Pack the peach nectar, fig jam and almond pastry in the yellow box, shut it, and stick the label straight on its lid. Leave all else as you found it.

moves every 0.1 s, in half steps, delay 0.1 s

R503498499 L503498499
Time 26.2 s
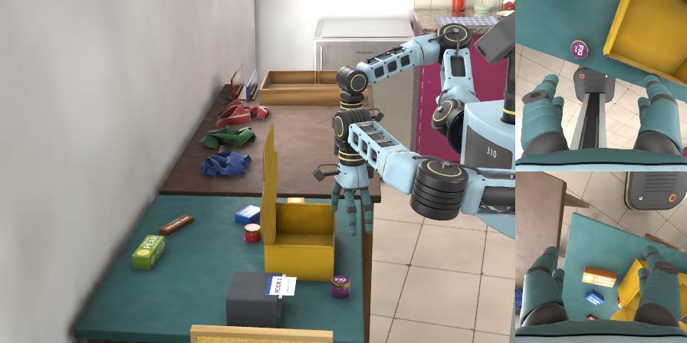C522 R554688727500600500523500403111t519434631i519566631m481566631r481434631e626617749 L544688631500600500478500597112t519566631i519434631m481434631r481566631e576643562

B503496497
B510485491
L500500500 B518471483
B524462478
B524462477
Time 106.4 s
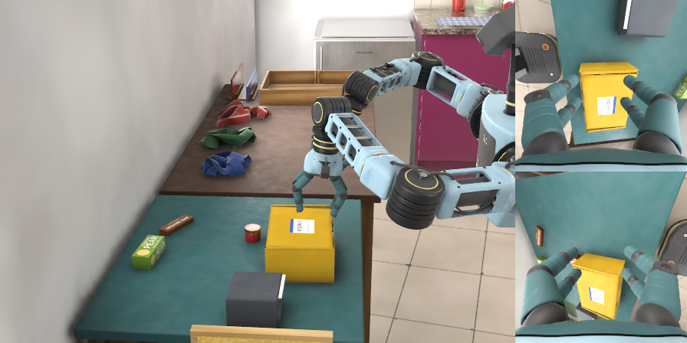C522 R537685713460592503591540493061t519461631i519539631m481539631r481461631e612638767 L524679628486599501401486507060t518538631i519462631m481462631r481538631e565647562

done
